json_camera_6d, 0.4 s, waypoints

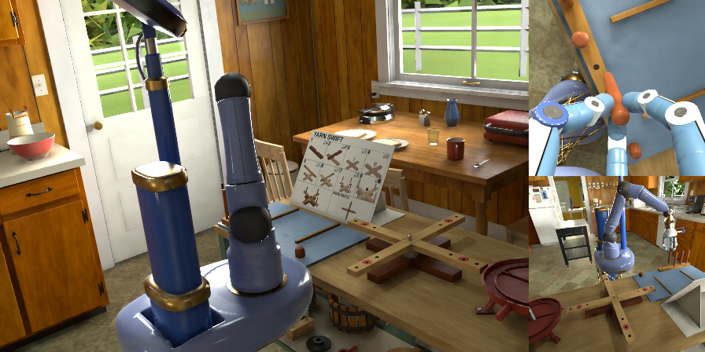R -38 45 1901, 24 86 45, 95 -12 -28, 10, tips 0 -12 146, 12 7 146, -11 7 146. Base. Camera 1617, -11 -94 -31
{"arm": {"position": [-0.038, 0.045, 1.901], "rotation": [0.185, -0.499, 0.847, 0.953, -0.120, -0.278], "gripper": 0.010, "thumb": [0.000, -0.012, 0.146], "index": [0.012, 0.007, 0.146], "middle": [-0.011, 0.007, 0.146]}, "base": [0.000, 0.000, 0.000]}

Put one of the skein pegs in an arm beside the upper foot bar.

{"arm": {"position": [0.045, 0.012, 1.865], "rotation": [0.240, -0.498, 0.834, 0.940, -0.097, -0.328], "gripper": 0.008, "thumb": [0.000, 0.007, 0.135], "index": [-0.013, -0.007, 0.128], "middle": [0.012, -0.007, 0.129]}, "base": [0.000, 0.000, 0.000]}
